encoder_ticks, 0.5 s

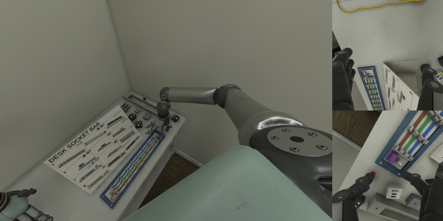R joints 58 40 -82 81 -68 -20 56, 534 -240 88, 4 6 -100, 39 92 8, 53, tips 0 -36 145, 23 98 133, 0 34 146, -23 98 133. L joints 99 71 -123 117 -67 -8 -32, 401 382 210, -1 -1 -100, 96 26 -1, 126, tips 0 76 145, 23 -74 147, 0 -74 147, -23 -74 147. Torso joints 917. Base. Head -30 50. Camera 122 -37 839, 56 -32 -77, -50 -87 0
2707,2508,1119,2965,1277,1823,2691,53,0,-36,145,23,98,133,0,34,146,-23,98,133,3174,2861,650,3377,1291,1962,1686,126,0,76,145,23,-74,147,0,-74,147,-23,-74,147,917,0,0,2048,1706,2616

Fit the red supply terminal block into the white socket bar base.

2647,2513,1226,2946,1238,1745,3182,53,0,-36,145,23,102,130,0,34,147,-23,102,130,3174,2860,649,3377,1292,1961,1686,126,0,76,145,23,-74,147,0,-74,147,-23,-74,147,917,0,0,2048,1707,2616
